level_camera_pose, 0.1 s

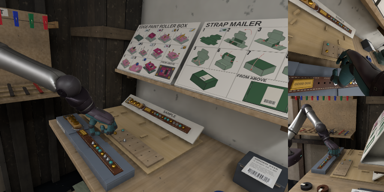R -132 358 574, 0 100 0, 94 0 33, 10, tips 18 29 106, 18 65 107, 6 43 72, -10 40 64, -21 40 57. Base. Camera 402, 2 30 95, 100 -8 0
R467589394500600500594500533010t500500500i500500500m500500500r500500500l500500500 B500500500

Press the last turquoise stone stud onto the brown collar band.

R475590406500600500594500533010t499499500m500500502r500500501l501499502
